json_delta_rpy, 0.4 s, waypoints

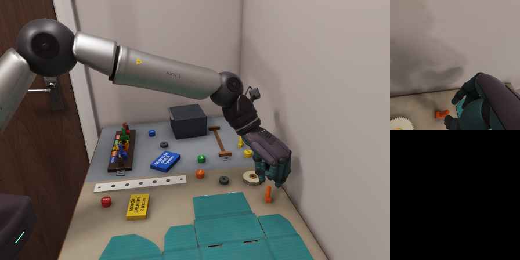R 671 296 62, 0 0 -100, 92 -39 0, 11, tips 15 28 125, 15 66 126, 7 43 74, -10 40 66, -22 39 59. Base. Camera 605 -289 483, -16 88 -45, 99 17 -3

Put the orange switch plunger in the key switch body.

{"arm": {"position": {"x": -1.2, "y": -0.6, "z": -23.6}, "grip": 0.11, "thumb": {"thumb_x": 0.0, "thumb_y": 0.1, "thumb_z": 0.0}, "index": {"index_x": 0.4, "index_y": 0.6, "index_z": -0.1}, "middle": {"middle_x": -0.1, "middle_y": 0.1, "middle_z": 0.2}, "ring": {"ring_x": 0.0, "ring_y": 0.1, "ring_z": -0.3}, "little": {"little_x": 0.1, "little_y": -0.5, "little_z": 0.4}}, "base": {"forward": -0.1, "left": 0.1, "turn_left": 0.0}}
